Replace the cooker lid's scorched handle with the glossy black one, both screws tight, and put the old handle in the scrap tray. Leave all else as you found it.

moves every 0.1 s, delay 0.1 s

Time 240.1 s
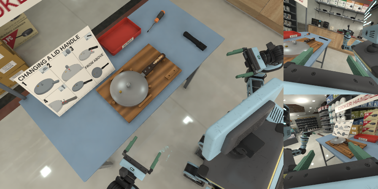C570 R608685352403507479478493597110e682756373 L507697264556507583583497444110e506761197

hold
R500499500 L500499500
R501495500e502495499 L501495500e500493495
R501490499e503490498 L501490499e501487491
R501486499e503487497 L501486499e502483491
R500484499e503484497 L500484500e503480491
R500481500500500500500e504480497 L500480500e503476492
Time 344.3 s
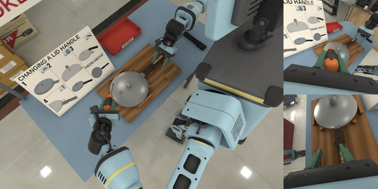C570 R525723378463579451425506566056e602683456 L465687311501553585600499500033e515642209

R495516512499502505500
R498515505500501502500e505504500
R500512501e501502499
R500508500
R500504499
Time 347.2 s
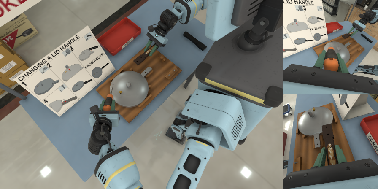C570 R509720396450573454433500574031e604681458 L464687311501553585600499500033e515642209

R460495537500506501500
R459498537500506500500
R457499539500506500500
R458503538500506500500
R460505536500506500500
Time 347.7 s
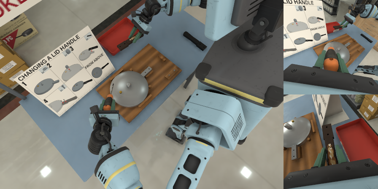C570 R485717418445573460441501581031e591677453 L465687311501553585600500500033e515642209

R464509533500505500500
R468512529500505500500
R475515522501504501500
R484516514
R493514507501501500500
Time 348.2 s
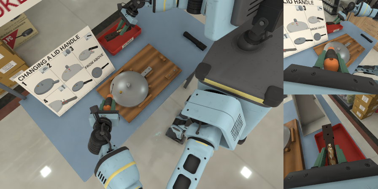C570 R466722435442573464449501586031e574676442 L464687311501553585600499500033e515642209

R498509502
R500505501
hold
hold
hold
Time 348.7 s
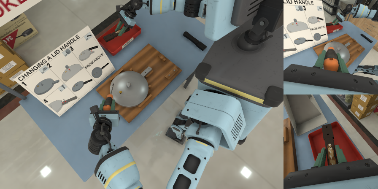C570 R465727437441573466449500586031e571677438 L464687311501553585600499500033e515642209

R501502502
R502506504
R503513505
R503518506
R502520504
R501519501
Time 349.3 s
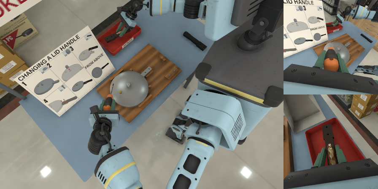C570 R466732439441573466449500586031e571679437 L464687311501553585600499500033e515642209

R500513500
R500507500
hold
R501501500
hold
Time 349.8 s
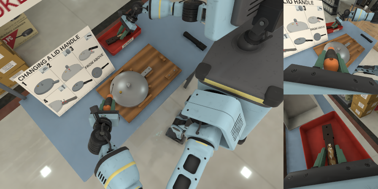C570 R466738440441573466449500586031e569681433 L464687311501553585600499500033e515642209

hold
R500500500499500500500
R500502500
R500504499
R500505499
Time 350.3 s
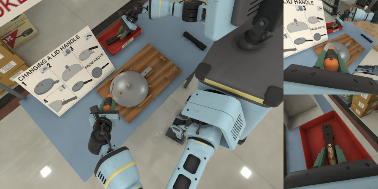C570 R466738440441573465449500586031e569681433 L464687311501553585600499500033e515642209

R500505500
R500500500
hold
hold
hold
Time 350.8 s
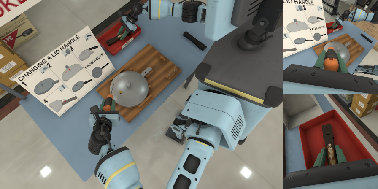C570 R466739439442573465449500586031e568681432 L464687311501553585600499500033e515642209

hold
hold
R500500501500500500513
hold
hold
hold
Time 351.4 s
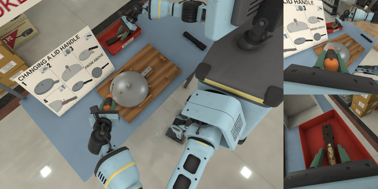C570 R466739440442573465449500586044e568681432 L464687311501553585600499500033e515642209

R500498499500500500513
R500494500
R500487501
R501480500
R506474500502497500500
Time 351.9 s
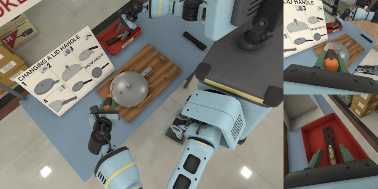C570 R466735440441573465449500586057e569680434 L464687311501553585600499500033e515642209

R514471501505493501500
R524472500508488501500
R537478498511483500500
R546481498512479499500
R551484498513476498500
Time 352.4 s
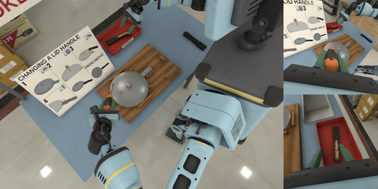C570 R479721439449578465432488573057e582676448 L464687311501553585600499500033e515642209

R554487497512474497500
R555490497511473496500
R556491498510473495500
R557493497508473494500
R557495497506474493500
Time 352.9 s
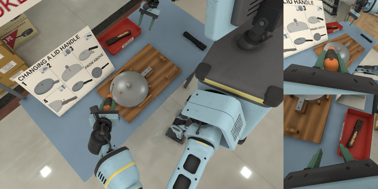C570 R510715437472589464406482529057e600670460 L464687311501553585600499500033e515642209

R556497497504474492500
R556498498501475492500
R557500497499475491500
R558502497497475491500
R559504497495476491500
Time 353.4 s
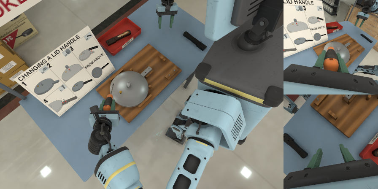C570 R541714435503592462402496482057e614667465 L464687311501553585600499500033e515642209

R558506497493477490500e524498503
R557508497491477490500e523499502
R555509497488478491500e523503501
R553512496487480492500e523505500
R546514497487484493500
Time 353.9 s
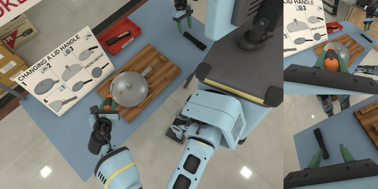C570 R573718432535583456418504443057e628667466 L464688311501553585600499500033e515642209

R536516498489488494500
R523516498493492496500
R512515499496495498500
R505511500
R501506500
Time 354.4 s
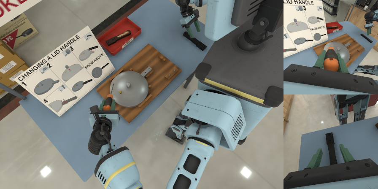C570 R587727431549573452429500429057e635670465 L464687311501553585600499500033e515642209

hold
R499501500
hold
R500500500
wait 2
R500505500
R501511501500501500500
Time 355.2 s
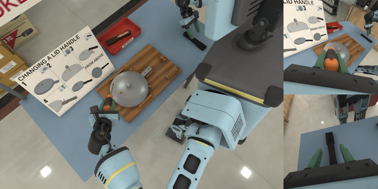C570 R587728431548573452429500429057e635671465 L464687311501553585600499500033e515642209

R501517501
R501521501500502501496
R501520501
R501516501500501500492
R500511500
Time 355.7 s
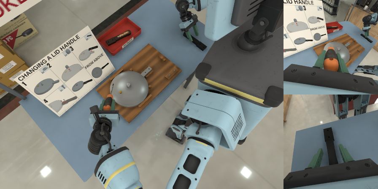C570 R588737432547573451428500431053e635674464 L464687311501553585600499500033e515642209

R500508500
hold
hold
R499500500500500500460
R500500500500500500460
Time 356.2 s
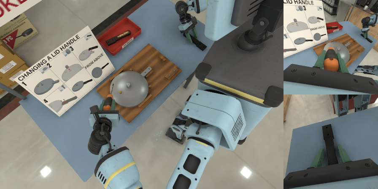C570 R588740432547573450427500431045e634676464 L464687311501553585600499500033e515642209

R500500500500500500469
hold
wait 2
R500497500
R499492499
R497485497500502500500
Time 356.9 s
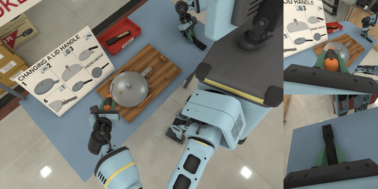C570 R588739432547573450427500431030e634675464 L464687311501553585600499500033e515642209

R493480494500505500500
R486476489500510500500
R478473482500515500500e497491503
R470474475500521500500
R463476470500525500500
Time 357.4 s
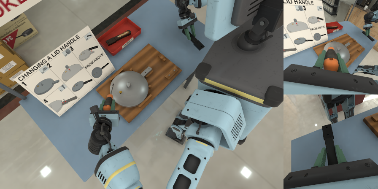C570 R579727425537574443416500446030e634672465 L464687311501553585600499500033e515642209

R459478468499527500500
R457481467499529500500
R456486467500530501500
R454490466500531501500e489501500
R453495467500532501500e485502499
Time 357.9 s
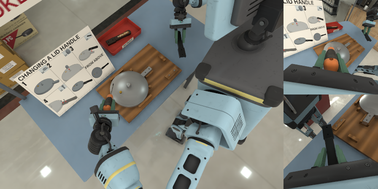C570 R556717408502574432400500497030e629672465 L464687311501553585600499500033e515642209

R453499468500532500500e481505497
R454503469500531501500
R456507470501530501500
R461511473500527501500
R467513478500523501500
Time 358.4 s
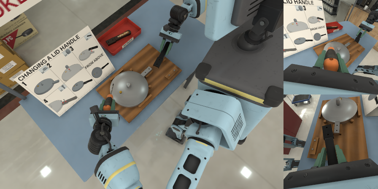C570 R531718391465574442415501552030e617675463 L464687311501553585600499500033e515642209

R477514484500517501500
R485513490500511501500
R493512496
R498510499
R500507500
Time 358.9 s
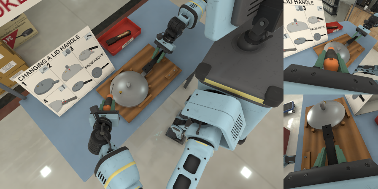C570 R522725385453573451428500570030e609682459 L464687311501553585600499500033e515642209

R500505500
hold
hold
hold
R500502499500501500500
R500504498
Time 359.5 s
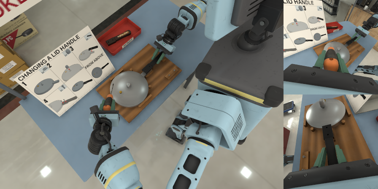C570 R522727384453573451428500570030e609683458 L464687311501553585600499500033e515642209

R500506498
R500506499
R500505500
R500504500
R500503499
